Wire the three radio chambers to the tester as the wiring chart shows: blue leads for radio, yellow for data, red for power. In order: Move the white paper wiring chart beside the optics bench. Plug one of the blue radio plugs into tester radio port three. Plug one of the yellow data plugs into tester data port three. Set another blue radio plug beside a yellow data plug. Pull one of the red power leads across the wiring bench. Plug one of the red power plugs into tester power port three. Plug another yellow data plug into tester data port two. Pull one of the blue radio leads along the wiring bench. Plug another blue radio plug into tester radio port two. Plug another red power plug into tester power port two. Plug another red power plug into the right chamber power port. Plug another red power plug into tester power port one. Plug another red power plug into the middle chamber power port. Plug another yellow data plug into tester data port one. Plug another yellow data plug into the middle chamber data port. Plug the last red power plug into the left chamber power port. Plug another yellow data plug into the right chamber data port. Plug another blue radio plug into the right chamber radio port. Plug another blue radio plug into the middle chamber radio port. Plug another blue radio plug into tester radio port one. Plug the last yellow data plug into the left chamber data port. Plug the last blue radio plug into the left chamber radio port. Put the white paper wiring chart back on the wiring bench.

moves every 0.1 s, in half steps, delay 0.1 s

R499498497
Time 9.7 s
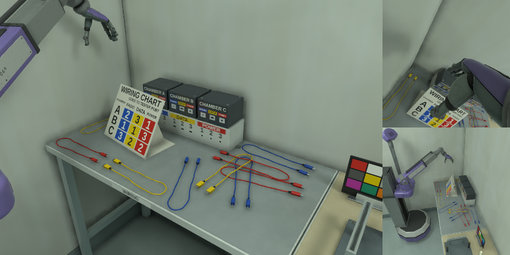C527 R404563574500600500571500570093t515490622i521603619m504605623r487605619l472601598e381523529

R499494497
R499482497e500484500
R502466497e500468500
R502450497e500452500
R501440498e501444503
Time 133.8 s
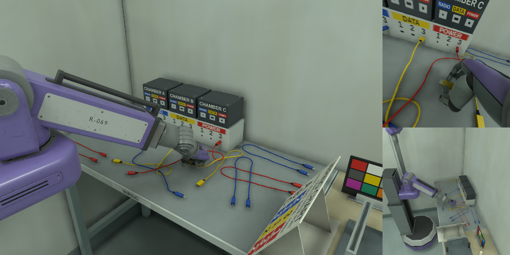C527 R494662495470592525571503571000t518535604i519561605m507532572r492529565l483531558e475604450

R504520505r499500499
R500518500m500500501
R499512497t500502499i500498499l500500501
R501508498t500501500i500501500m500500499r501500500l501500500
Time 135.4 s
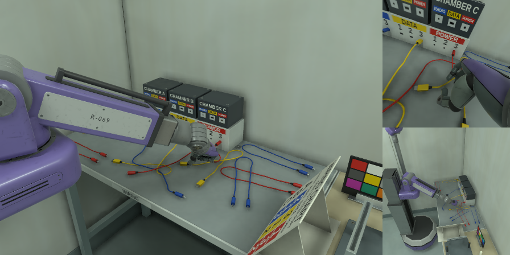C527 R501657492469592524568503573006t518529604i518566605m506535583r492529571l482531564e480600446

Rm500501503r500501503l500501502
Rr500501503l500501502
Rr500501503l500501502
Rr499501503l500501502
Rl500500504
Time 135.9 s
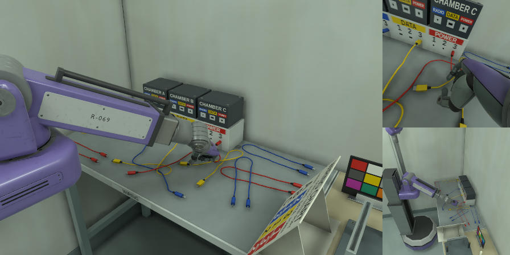C527 R501657492469592524568503573007t518529604i518566605m506536586r491531577l482532568e480600446

R497500501500496500500
R487500506502486501500l500500501
R474502512501472503500l501500501
R458506521502454504500
R451510526501440506500
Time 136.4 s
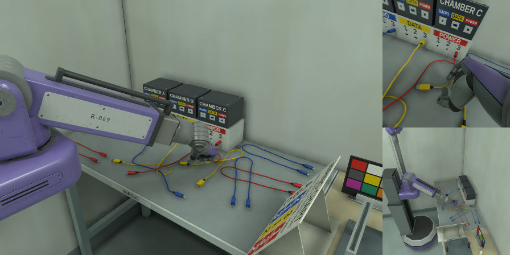C527 R497657493466592520558504581007t518529604i518566605m506536586r491532578l482532570e482601449

R460514522503444507500
R473518514502456504500
R483526508502474504500
R488534504
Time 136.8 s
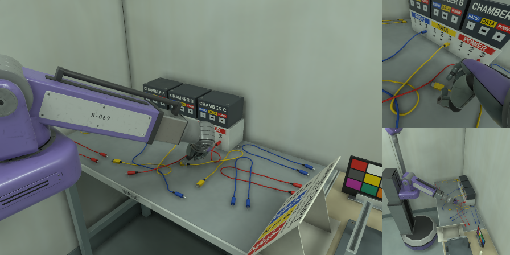C527 R490661497459591509528504596007t518529604i518566605m506536586r491532578l482532570e487605454

R492534502
R496528500500500500500t500502500i500498499
R498520499t500505500i500495499
hold
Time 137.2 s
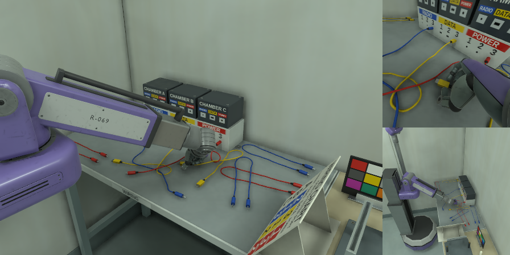C527 R489667497458590508526504597006t518530604i519565604m506536586r491532578l482532570e487610455

Ri500496500
R499506497i500496500
Rt500499499i500499500
Rt500503498i501495499m500499497r501499496l501500498
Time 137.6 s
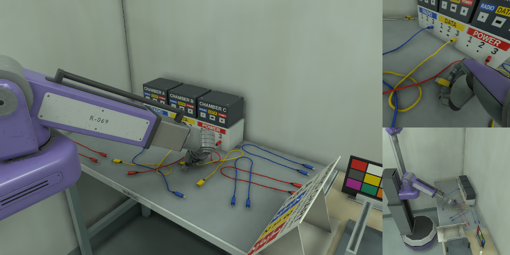C527 R489667497458590508526504597001t518533604i519561603m506536586r491532578l482532570e487610455

Rt500507497i501492497m500498496l502499496
Rt500508497m500498496r500499496
Rt500508497i501492497m500498496r500499496l502499496
Rt500508497m500498496r500499496l501499496
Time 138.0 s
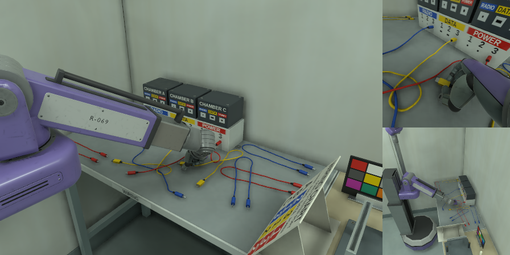C527 R489667497458590508526504597000t518534603i519560603m506534582r492531575l483531566e487610455

R501498498m500499496r500499496l501499496
R500490500t500508496m500499496r500499496l501500496
R500484500i502491496m500499496r500499496
R500476500t500506497i501493497m500499496r500499496l500500498
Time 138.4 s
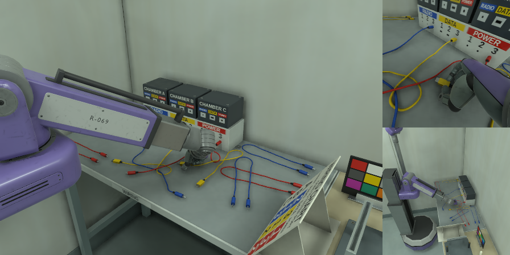C527 R489666497458590508526504597000t518534604i519560604m506533577r492529570l484530561e487609455

R501470498t500504498i501495498m501499496r500499496l500500498
R499466497m500500497r500500496l500501499
R499470497
R498476499m500501499
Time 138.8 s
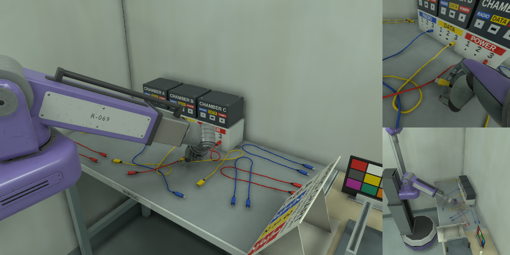C527 R489661497458590508526504597000t518534604i519561604m507532573r492529567l483530558e487604454

R500486500
hold
hold
hold
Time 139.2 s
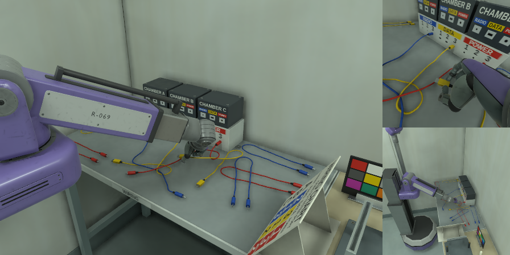C527 R489658497458590508526504597000t518534604i519561604m507533572r492529566l483531558e486603454

R499490502500508500500
R499480506498518499500
R496470514497532501500
R492468524497540501500
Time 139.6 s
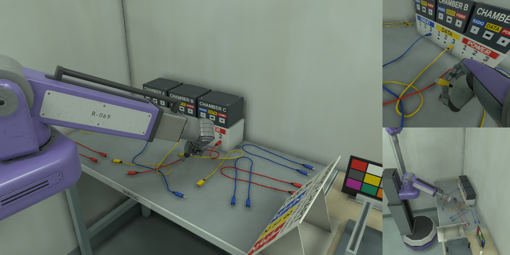C527 R489656498459590510533505594000t518534604i519561604m507533572r492529566l483531558e483600454

R489470536496548502500r500501498
R486476545496554502500t500505497i501493497m500500499
R482484555496558502500t500506496i501493496r500500497l501500500
R480490558496558502500t500507496i501492495
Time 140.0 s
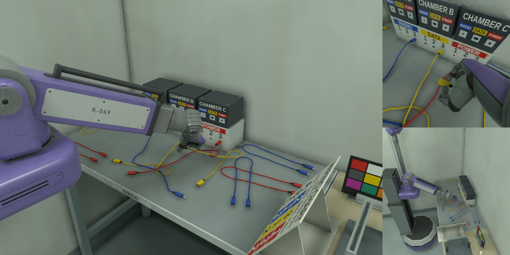C527 R487651506462590520562508578000t518534604i519561605m507533572r492529566l483531558e471594459

R478494562497558501500t501508496i502491495m500500499
R476498561497558501500t501509495i502490495
R474500557500556500500m500500499
R473502554502558501500
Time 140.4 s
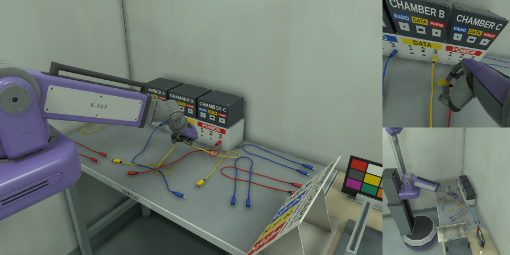C527 R483651518471590531586511549000t517534604i519560604m507533571r492529565l483531557e458593470

R471502550503558499500i501491495
R470502547503558499500
R472504544501558498500
R478508543501558498500
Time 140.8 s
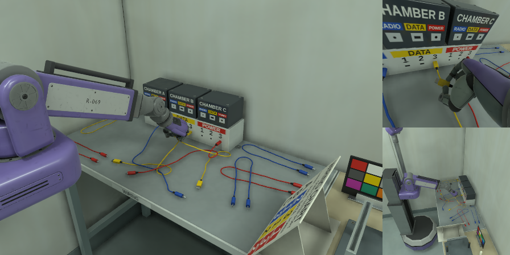C527 R478651528484590541598511514000t517534604i519560604m507533570r492529565l483531557e445594483

R483510542502558497500
R486512541502558497500
R493516541502558497500
R501522540501558498500
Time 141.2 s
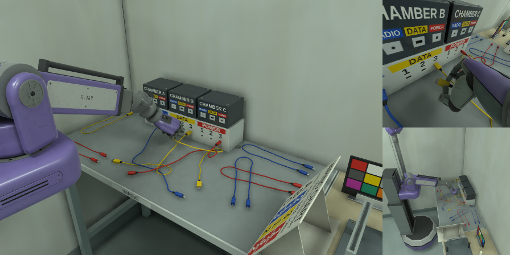C527 R475654537505590544595508471000t517534604i519560604m507533570r492529565l483531557e437598499

R508522536501552498500
R513518532501544498500
R514512523500532500500
R511508516500522500500t501506497i501493497l500501500
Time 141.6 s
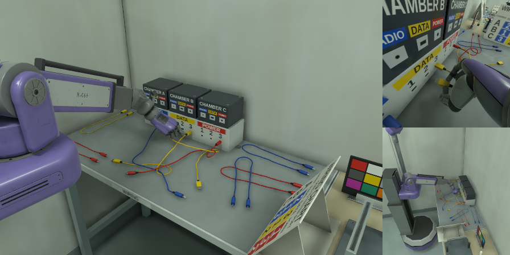C527 R477658544518589541584508446000t517535604i519560604m507533570r492529565l483531557e436603514

R507504507500514500500t501504498i501496498
R505500503500508500500i501495498m500500501l500500501
Rr499500499l501500502
R502498501m500500502
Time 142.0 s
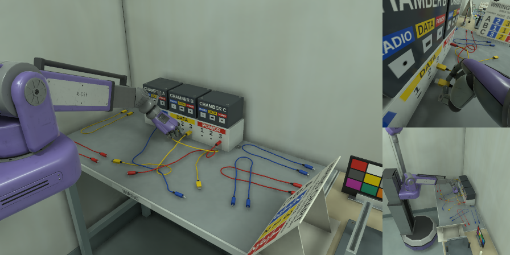C527 R479659545522589539579508439000t518534604i519561605m507533571r492529564l483531557e437603518

hold
hold
hold
hold
hold
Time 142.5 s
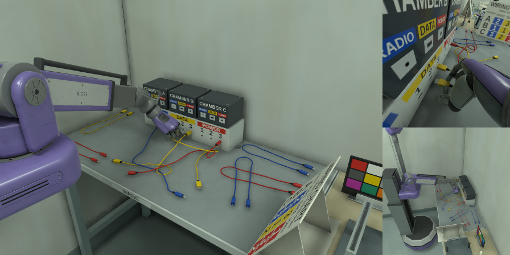C527 R479659546522589539579508439000t518534604i519561605m507532572r492529564l483531557e437603518

hold
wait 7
R505498503500506496500
R509498508501510494500
R511498512501508494500
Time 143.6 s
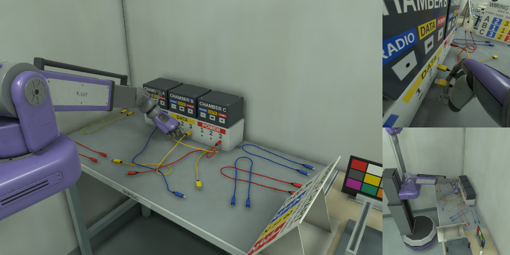C527 R480659546525589539577506436000t518534604i519561605m507532572r492529564l483531557e437604520

R508498510
R507498507
R507498504
R505498503
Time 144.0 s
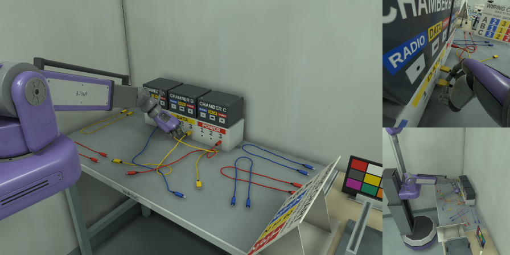C527 R482659548527588538576505435000t518534604i519561605m507532572r492529564l483531557e438605522

R503498502
hold
R502498501t500505497i501493496
Rt501506497m500500499
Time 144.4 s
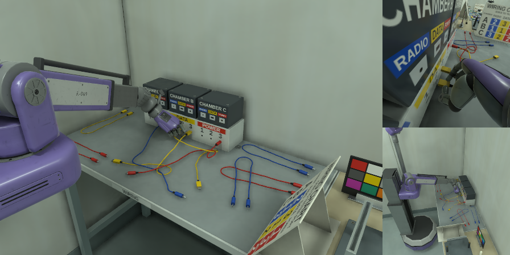C527 R482658549527588539576505435000t517534604i518561605m507532572r492529564l483531557e438605523

Rt501507496i502492495l501500501
Rt501508496i502491495m500500498
Rt501509496i502490495
Rt501509495l501500500
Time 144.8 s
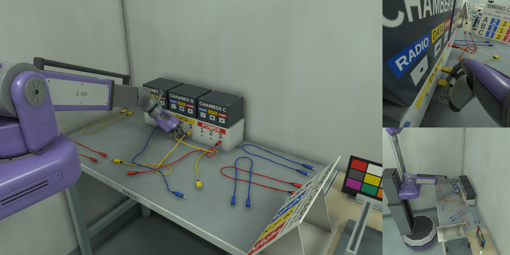C527 R482658549527588539576505435000t517534604i519560604m507533570r492529564l483531557e438605523

hold
Rr500500498
Rt502514492i502486491r500500499
R502498501503500499500t502516491i503484490
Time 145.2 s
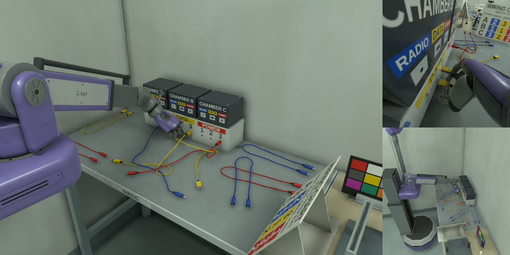C527 R482658549527588539576505435000t517535604i520560604m507533570r492529564l483531557e438605523

R503498502506500499500i502484489r500500499
R504498505508500498500
R506500509510502499500t503516490
R510500511510502499500
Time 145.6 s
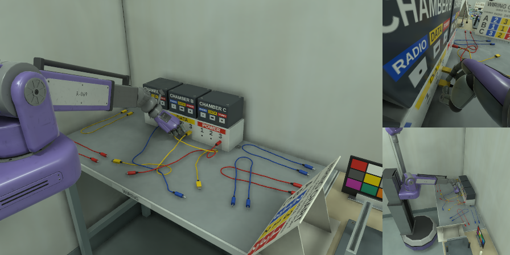C527 R482658549528586542576508435000t516535604i519560604m507532570r492529564l483531557e438605522

R510502514508500498500
R512502515
R512502515503500499500
hold
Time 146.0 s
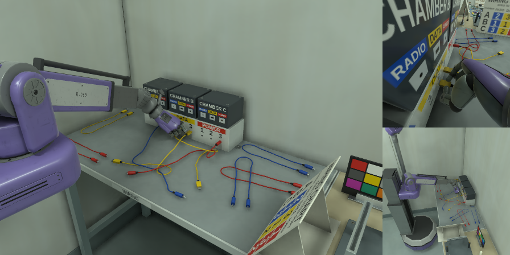C527 R483658551529584546575509435000t515535604i519560604m507532570r492529564l483531557e438606522

hold
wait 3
R502500504t504514492i503486491m500500501r499500500l500500502
R500500500t503506496i501494496m500500503r499500503l500500506
R498500499t502497499i499504500m499502509r499501509l500501511
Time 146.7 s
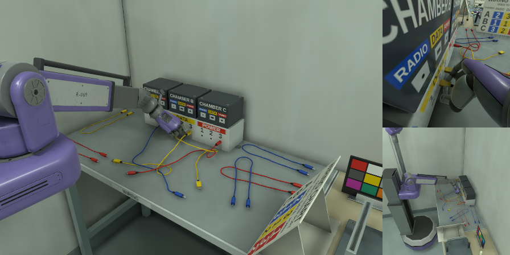C527 R483658551529584546575510435000t516535604i519561604m507532572r492529567l482531560e438606522

R499498497t502493501i499507502m499502510r500501507l500501507
R498494496t502492502i499507502r500501505
R497488493t501495501i499505501r500501505l500501502
R492474486i500502500m500501503l500501503
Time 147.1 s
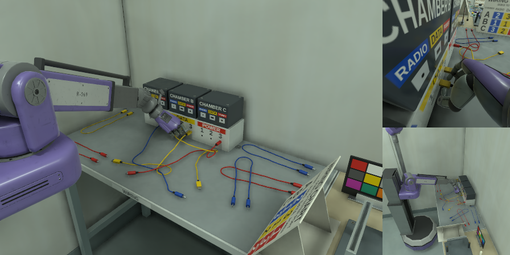C527 R483657550529584546575510435009t518527605i517568605m506534581r492530576l482532566e438605522

R489460479500498500500t500503499i500498500m500502506r500501503l500501505
R496454469497488501500t500505499i501495499
R508458460496476502500
R535460440493462503500t500503498i500497498m500500501r500500499
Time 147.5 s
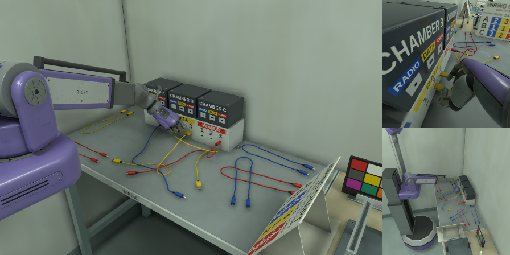C527 R482650546525585546580509441004t518531604i518565605m506536586r492531578l482533570e438598514

R561462422493454503500t500498500i500499500r499500500l500500501
R579468415493452500500t500500501
R589476414493452500500t501503499i501495498m500500499r500500498l500500499
R595486420491454499500t500500501i500499500m500501500r500500499l500500501
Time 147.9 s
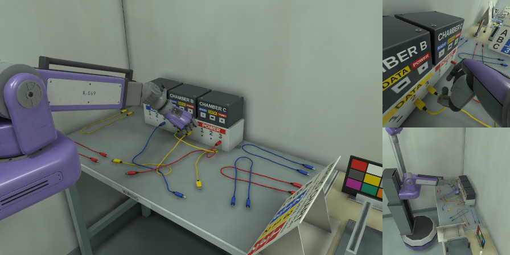C527 R495644531508588547594508468002t518532604i519563604m506536586r491531578l482532570e451591493

R600492423491456499500t500502499i500498499l501500500
R603496430492456497500t499499500i499502501l501500501
R605500434492456497500
R610502441492454497500t500499501l500500501
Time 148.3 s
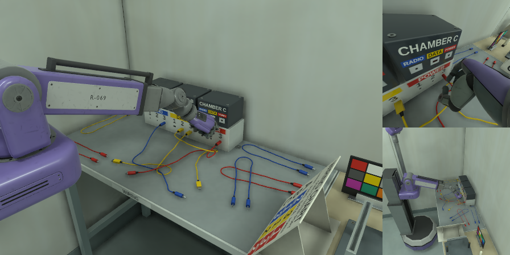C527 R513644517495590543600507497002t517533603i518562604m506537587r491531578l482532570e471589476

R613506448490450496500
R612510457489446495500
R611516463489444495500
R608524471490440494500
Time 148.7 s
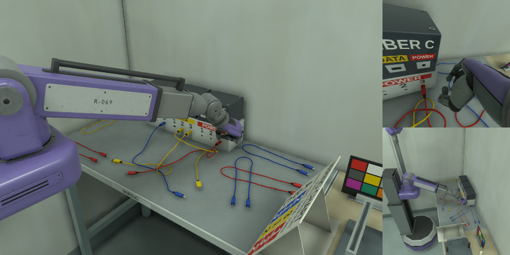C527 R534646508483593532595507531002t518532604i518563604m506537587r491531578l481532570e497591467

R601530474491436492500
R580534482491440492500
R560536488491448492500
R536532495494462494500
